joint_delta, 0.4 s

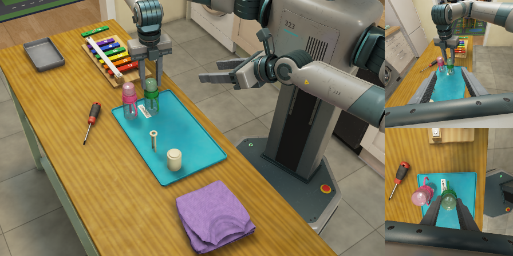R joints 89 72 -80 132 96 -97 0, 429 -363 133, 0 0 -100, -87 49 0, 41. L joints 108 32 -93 129 96 -26 11, 432 -121 309, -1 -86 -50, -100 1 0, 68. Torso joints 564. Camera 1188 387 1002, -56 -42 -71, -63 77 4

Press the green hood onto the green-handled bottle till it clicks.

R486502494500485512496490 L499499500498502499497500
